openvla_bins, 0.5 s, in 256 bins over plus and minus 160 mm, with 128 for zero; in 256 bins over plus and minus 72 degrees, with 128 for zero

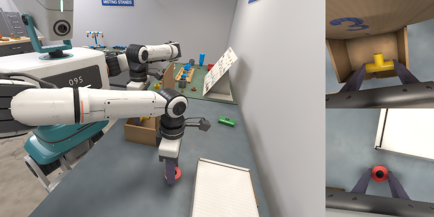R 33 209 503, 4 86 50, -23 50 -84, 53. L -93 31 667, -2 85 53, -23 51 -83, 84. Base. Camera 1255, 3 -86 -52

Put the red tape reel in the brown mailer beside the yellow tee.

128 128 128 128 128 128 98 123 163 147 128 128 128 189 128 128 128
